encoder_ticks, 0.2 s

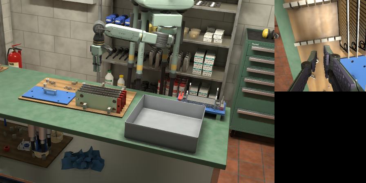R joints 20 104 84 78 77 99 -154, 517 -508 172, 0 0 -100, 81 -58 1, 15. Torso joints 603. Base. Camera 2319 -752 870, -88 24 -42, 23 97 7
2275,3236,3002,2933,2928,3172,298,15,603,0,0,2048

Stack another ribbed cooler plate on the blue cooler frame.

2275,3236,3001,2933,2927,3172,299,15,603,20,-31,2101
